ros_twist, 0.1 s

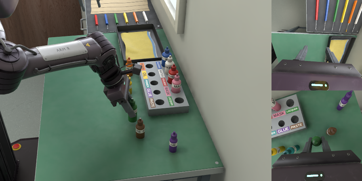R 479 -283 862, 41 -8 -91, -20 -98 0, 29. L 373 331 950, 21 -1 -98, 98 0 21, 60. Base. Camera 383 -1126 1610, 10 78 -62, 99 -13 -1

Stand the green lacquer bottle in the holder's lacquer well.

right_twist: {linear: {x: 0.003, y: 0.002, z: 0.081}, angular: {x: 0.00, y: 0.00, z: 0.00}}
right_gripper: {position: 0.025}
left_twist: {linear: {x: 0.000, y: 0.000, z: 0.000}, angular: {x: 0.00, y: 0.00, z: 0.00}}
left_gripper: {position: 0.060}
cmd_vel: {linear: {x: 0.000, y: 0.000}, angular: {z: 0.00}}
